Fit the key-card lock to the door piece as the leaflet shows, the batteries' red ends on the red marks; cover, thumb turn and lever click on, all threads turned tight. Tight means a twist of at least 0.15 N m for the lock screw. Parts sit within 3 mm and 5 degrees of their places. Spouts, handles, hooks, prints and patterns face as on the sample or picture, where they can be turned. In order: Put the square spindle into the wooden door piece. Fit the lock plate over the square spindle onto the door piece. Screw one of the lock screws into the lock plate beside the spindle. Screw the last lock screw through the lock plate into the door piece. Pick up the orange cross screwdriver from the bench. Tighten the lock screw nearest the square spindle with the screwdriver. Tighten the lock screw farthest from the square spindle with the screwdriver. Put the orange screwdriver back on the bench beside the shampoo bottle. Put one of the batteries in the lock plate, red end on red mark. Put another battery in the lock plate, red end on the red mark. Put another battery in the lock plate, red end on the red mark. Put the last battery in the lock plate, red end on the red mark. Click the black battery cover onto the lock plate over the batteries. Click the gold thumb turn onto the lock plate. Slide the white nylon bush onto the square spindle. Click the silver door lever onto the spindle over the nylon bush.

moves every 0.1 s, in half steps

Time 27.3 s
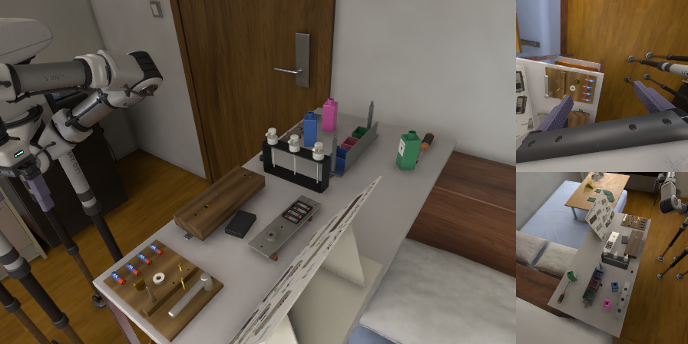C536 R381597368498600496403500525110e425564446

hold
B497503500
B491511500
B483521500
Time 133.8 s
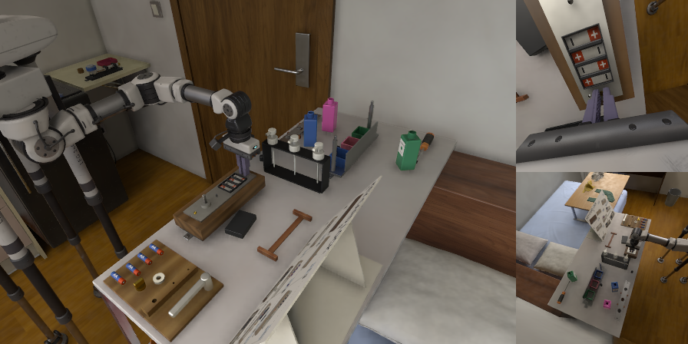C536 R479655461500600500425500567007e405599512

hold
hold
R500496500
R500474500502502498500
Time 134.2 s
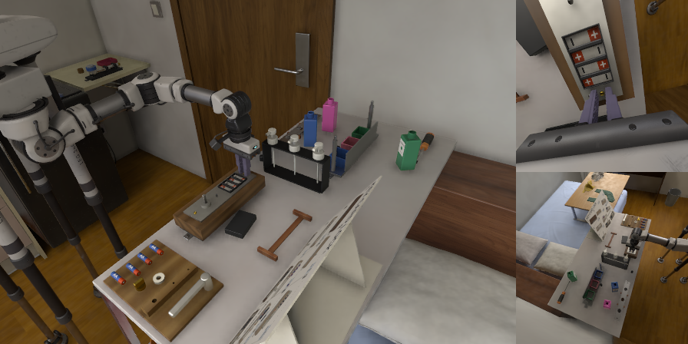C536 R479655461500600500425500567014e405599512

R502446502505504494536
R504414502507506491500
R505392507511508487500
R511382511514510483500
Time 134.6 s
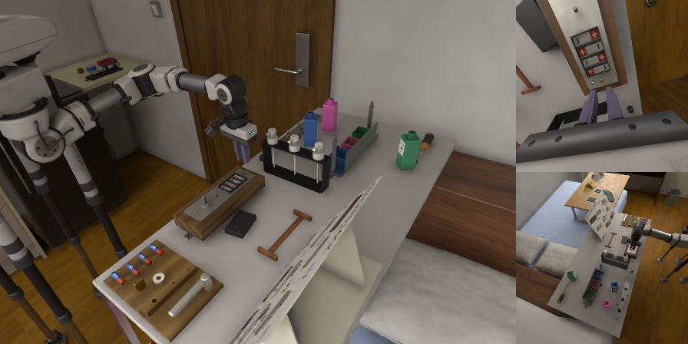C536 R480640461506600505428501569024e404590511

R517382516516512482500
R524386524516512482500
R531392535516512482500
R542398546516512482500
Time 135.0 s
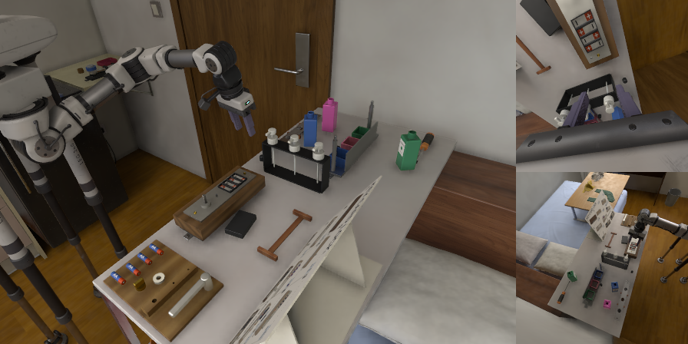C536 R485617466520597514434502575050e401577509

R549404555518512482500
R556412562518512482500
R561422570516512482500
R567434577516512482500
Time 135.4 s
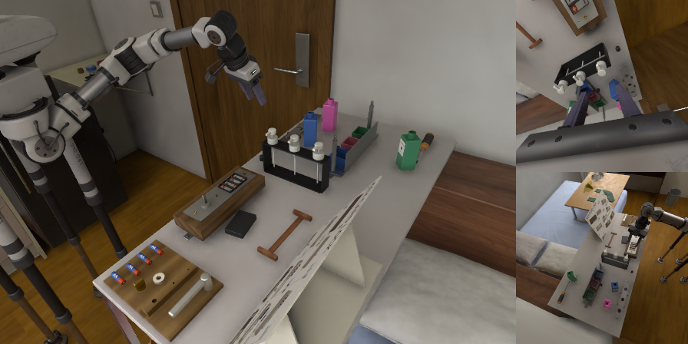C536 R496599478533592523441501581050e400570506

R566444579516512482500e511508493
R557458568514510485500e519522496
R545474553509506489500e517520496
R527488529
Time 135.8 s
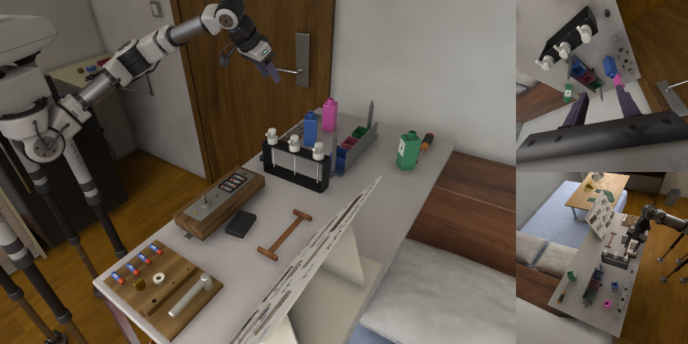C536 R507589491544586528447500585050e403572505

R511496511502502496500
hold
hold
hold
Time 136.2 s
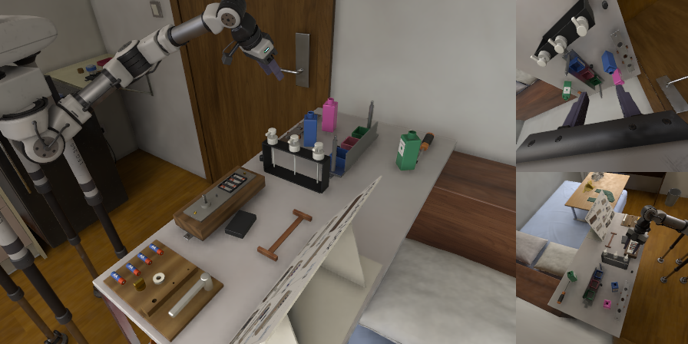C536 R509589493545585528448500585050e403572504

hold
hold
R496506478488480497500
R492514455477458492500
R489520429465436486500
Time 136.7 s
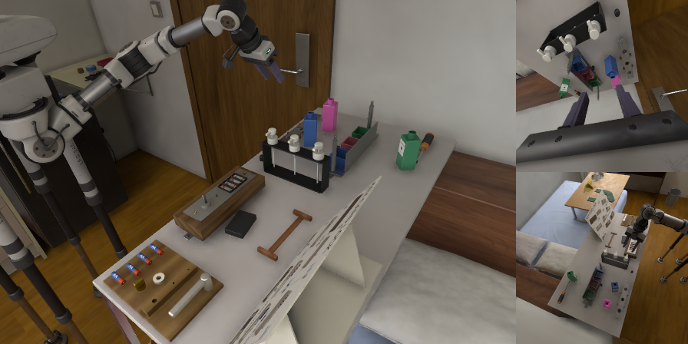C536 R508591487543586527433510574050e404572503

R488524418457422486500
R485526410451414485500
R485528408451412483500
R487528408455410485500
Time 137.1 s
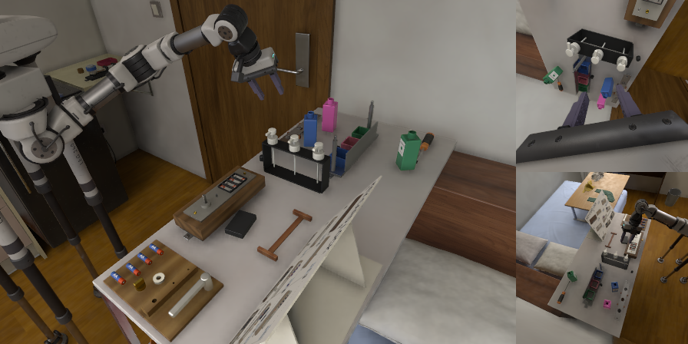C536 R505596469538590523408535518050e408574499

R487526410457410488500
R487526410457410490500
R485526410459408490500
R485526408461408490500e530524465
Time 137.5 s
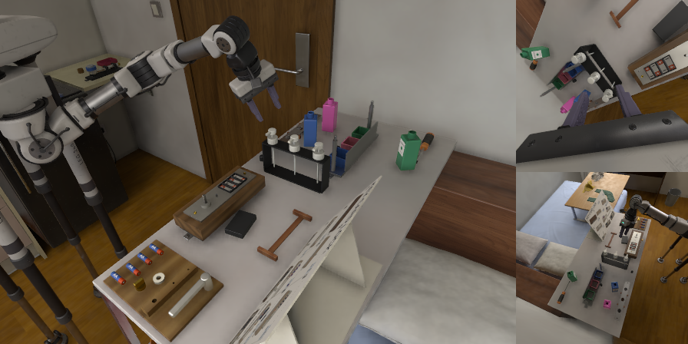C536 R502601451532593518420536451050e414577492

R485526408463406492500
R485528408463406492500
R485526410464404494500
R485526408466406497500e523508454
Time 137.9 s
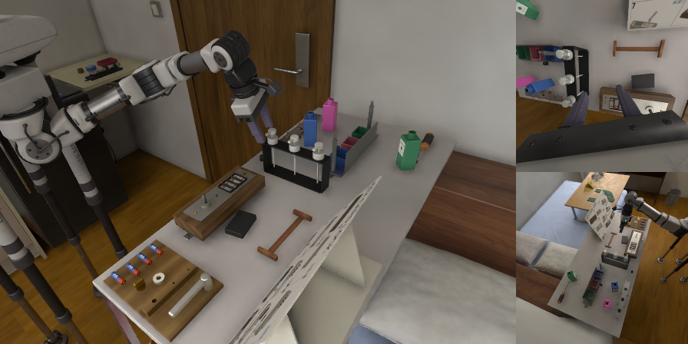C536 R498606433526596512470520407050e420581484

R487526408466404497500e517496455
R487526410470404499500e517496451
R487524410472402501500
R485526408474404503500
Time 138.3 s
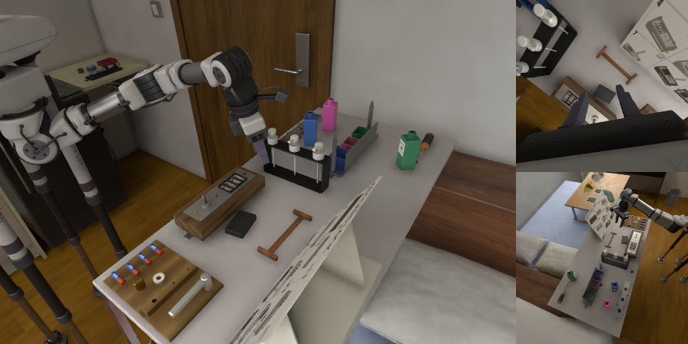C536 R496611417520598508526502403050e423581474

R485526412474406501500
R487522426478420502500
R491516445484438502500
R497508468492464501500
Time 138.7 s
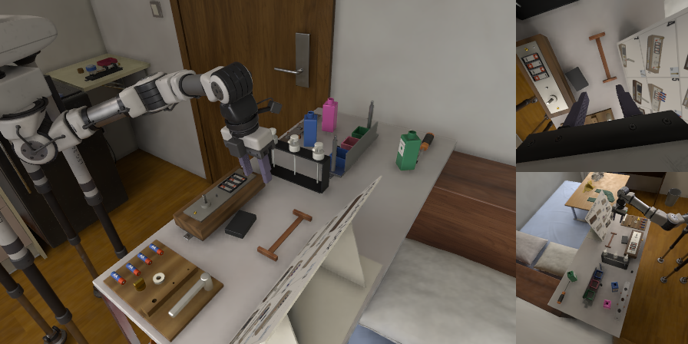C536 R493615402515599502573490432050e426584465

R499504488496486500500
R500500500
hold
hold
hold
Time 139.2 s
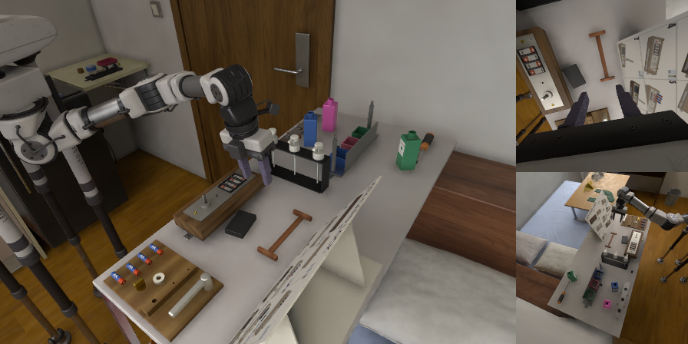C536 R493616401515599502577489437050e426584464

B502503500
B504506500
B506510500
B508513500
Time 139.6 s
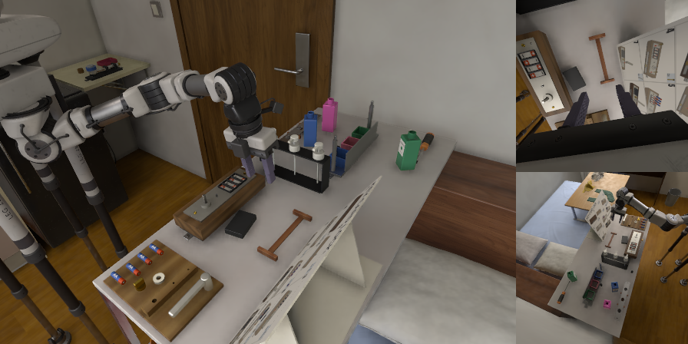C536 R495616402515599502577489437050e428584466

B510517500
B512520500
B513523500
B515526499
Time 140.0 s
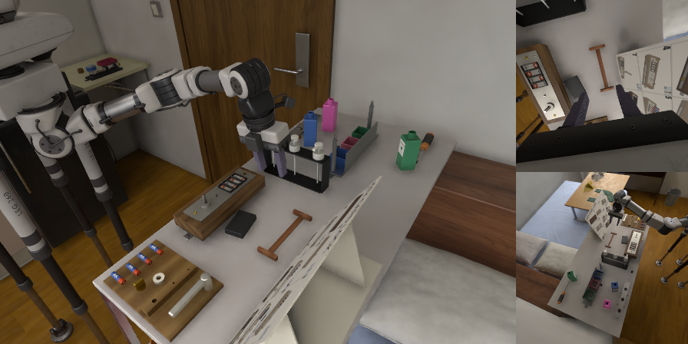C536 R502616407515599502577489437050e435584471

B517529499
B519531499
B520534500
B521536500
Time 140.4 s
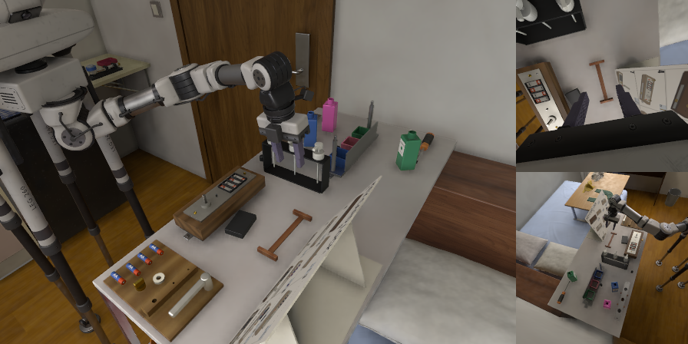C536 R515616417515599502577489437050e446584479

B522539500
B524541499
B525543499
B526544499
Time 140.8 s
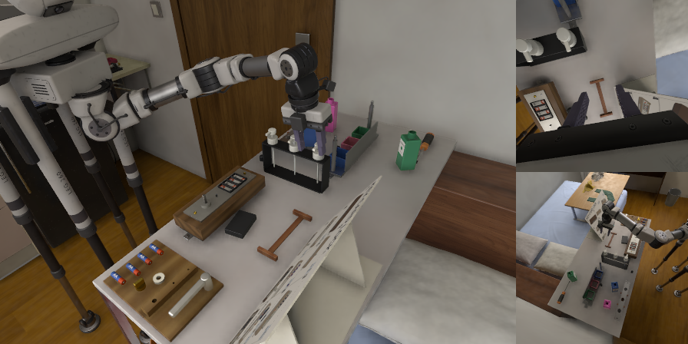C536 R530616428515599501577489437050e461584491

B527546500
B528547500
B528548499
B529548499
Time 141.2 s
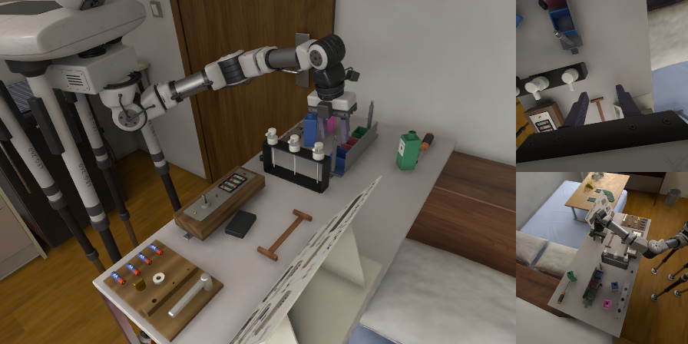C536 R545616440515599501577489437050e478584504

B529549499
B529549500
B529550499
B529549499
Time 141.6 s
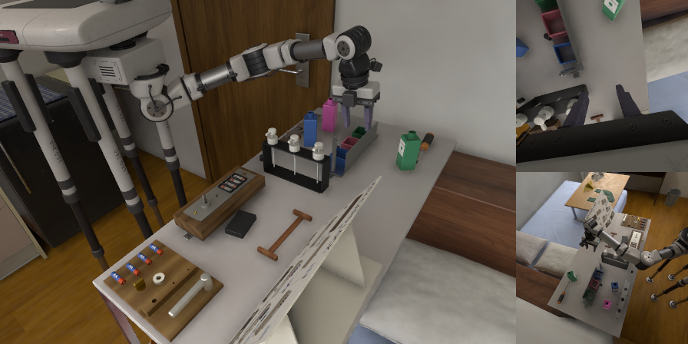C536 R565616455515599501577489437050e496584517

B528549499
R500500500 B528548500
B527547500
B527545500
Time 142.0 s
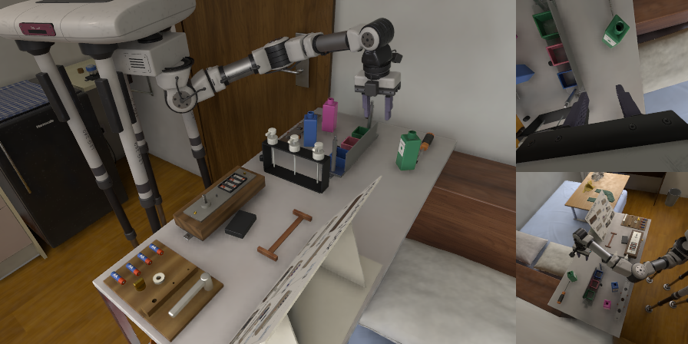C536 R580615467515599501576489436050e514584531

B526544499
B525543499
B524541499
B523539500
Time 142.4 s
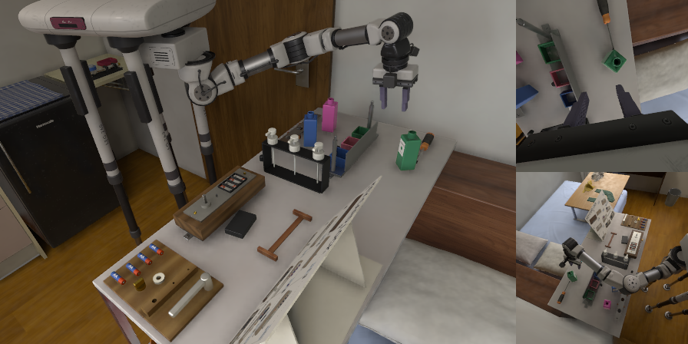C536 R598616480515599501576489436050e530584543

B521536500
B520534500
B518531499
B517528499
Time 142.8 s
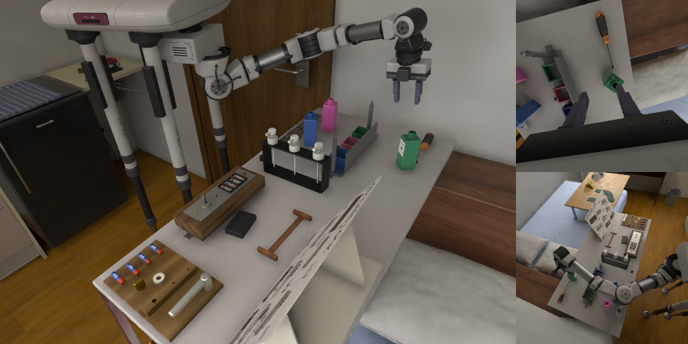C536 R610616489515599501576489436050e543584552

B515525499
B513523500
B511520500
B509516500
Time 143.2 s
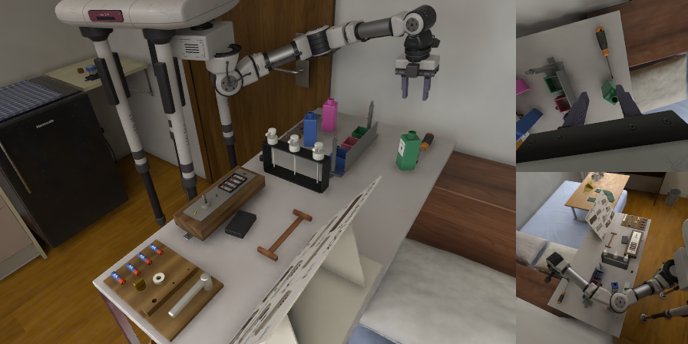C536 R617616494515599501576489436050e551584559

B508512500
B506509500
B504506500
hold
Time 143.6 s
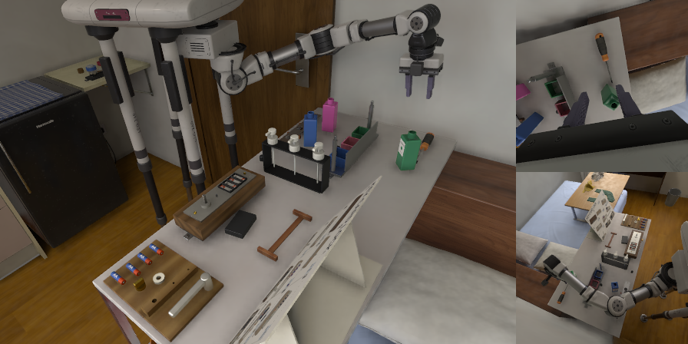C536 R621616497515599501576489436050e555584561

hold
hold
hold
hold
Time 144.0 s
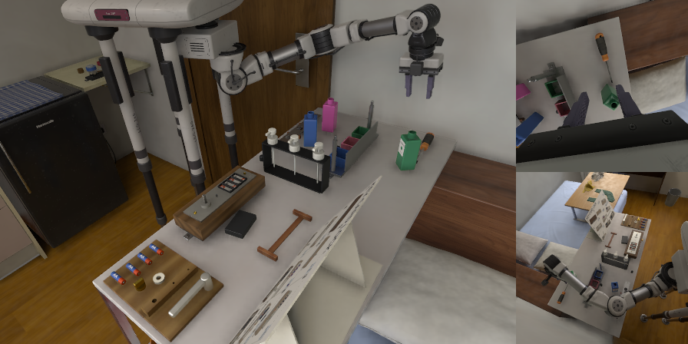C536 R621616497515599501576489436050e555584561

R513518507498500500491
R528538517496498502500
R547562529496496504500
R557572534494496503500
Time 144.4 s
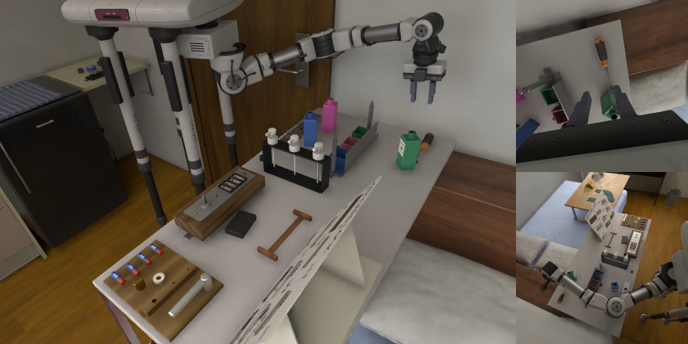C536 R628624501514599499577489438041e556587562

R561580534494498501500
R561582536492498501500
R555582532494496501500
R548580525494496501500
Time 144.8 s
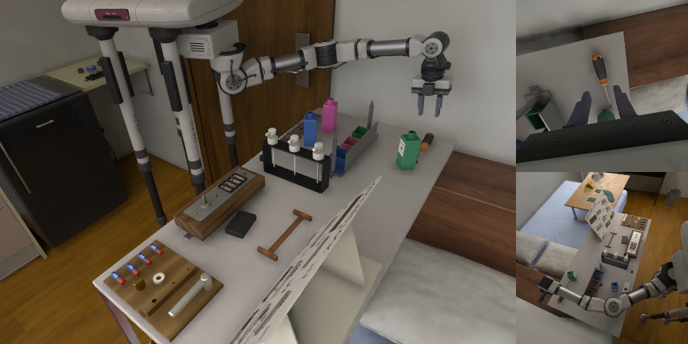C536 R639640507512599495579487440041e558596560

R535574516494498501500
R523566512494498501500
R515558508
R512550505498498500500
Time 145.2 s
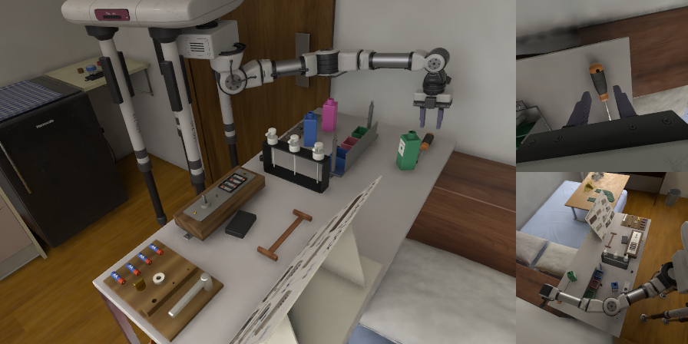C536 R644652509511599491580486441041e559603558

R506532501
hold
hold
hold
hold
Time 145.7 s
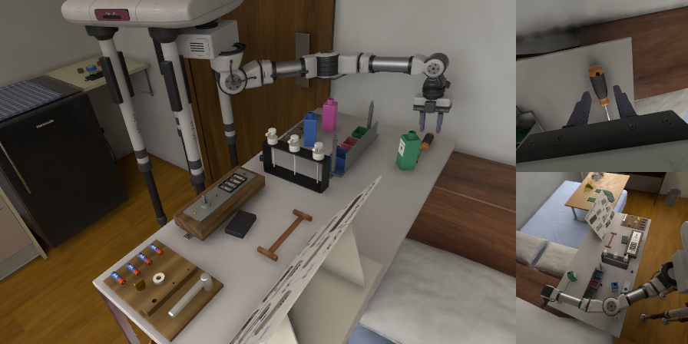C536 R645656509511599491580485442041e559605558

R502518500
R502534500498500502500
R500544500
R500540500
